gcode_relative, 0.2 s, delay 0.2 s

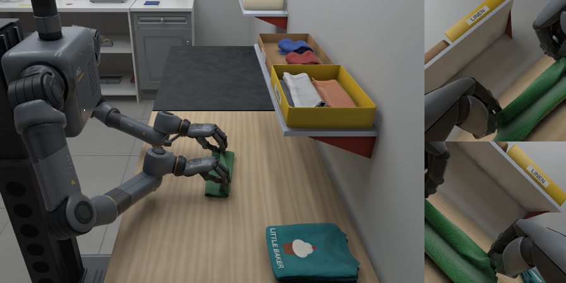R 524 -73 42, 61 -5 -79, 79 4 61, 0, tips 17 50 119, 24 55 125, 6 58 126, -13 50 121. L 523 116 42, 60 -5 -80, -78 17 -60, 0, tips 18 -44 121, 25 -60 126, 6 -58 125, -13 -52 121. Base. Camera 477 -1061 782, 1 86 -51, 100 -1 0

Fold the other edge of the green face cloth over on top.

T1 G91 G1 X-4.7 Y0.9 Z0.3 A0.1 B3.1 C0.1 S15.9
T1 M100 (thumb) -0.2 -4.2 -0.1
T1 M100 (index) 0.6 3.5 -0.4
T1 M100 (middle) 0.0 3.2 -0.4
T1 M100 (ring) 0.1 4.5 -0.1
T2 G91 G1 X-3.0 Y-0.1 Z0.1 A0.0 B3.1 C0.1 S18.1
T2 M100 (thumb) -0.5 5.6 0.5
T2 M100 (index) -0.1 -2.9 -0.1
T2 M100 (middle) 0.0 -3.3 0.4
T2 M100 (ring) 0.0 -2.8 -0.1
